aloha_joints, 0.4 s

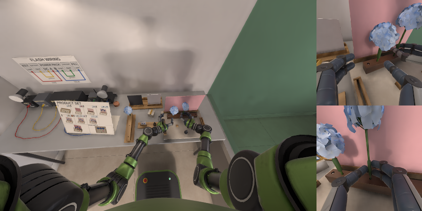R joints 26 1 74 83 -80 -7, 601 -259 871, 95 25 -19, 26 -97 2, 7, tips 0 -11 145, 12 12 146, -12 13 146. L joints -28 -1 81 83 -40 8, 562 -110 885, 86 -45 -26, -47 -88 -1, 67, tips 0 43 146, 12 -42 147, -12 -41 147. Torso joints 672. Base. Camera 107 -6 1669, 60 -4 -80, -6 -100 0
[-0.481, -0.014, 1.418, 1.445, -0.704, 0.145, 0.53, 0.000, 0.043, 0.146, 0.012, -0.042, 0.147, -0.012, -0.041, 0.147, 0.461, 0.014, 1.297, 1.455, -1.393, -0.128, 0.05, 0.000, -0.011, 0.145, 0.012, 0.012, 0.146, -0.012, 0.013, 0.146, 0.672, 0.000, 0.000, 0.000]

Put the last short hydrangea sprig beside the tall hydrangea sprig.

[-0.481, -0.014, 1.418, 1.445, -0.705, 0.145, 0.58, 0.000, 0.045, 0.146, 0.012, -0.045, 0.146, -0.012, -0.044, 0.147, 0.461, 0.014, 1.297, 1.455, -1.392, -0.128, 0.17, 0.000, -0.019, 0.145, 0.012, 0.019, 0.146, -0.012, 0.019, 0.147, 0.672, 0.000, 0.000, 0.000]
